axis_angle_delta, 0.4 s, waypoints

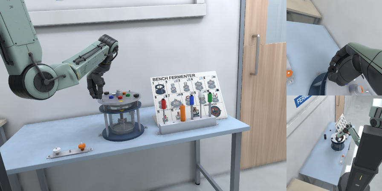R 259 380 237, 0 1 -100, -51 86 1, 19, tips 20 35 148, 31 75 150, 8 72 150, -14 52 68. Base. Camera 321 -535 439, 17 95 -24, 98 -20 -8

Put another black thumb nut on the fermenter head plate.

position: 2.2 -0.5 0.6; rotation: -0.05 0.01 1.00 12.8; gripper: 0.5; thumb: 0.3 2.4 -0.8; index: -0.2 -1.3 -0.4; middle: -0.1 -1.2 -0.5; ring: 0.0 0.0 0.0
base: 0.0 0.0 0.0
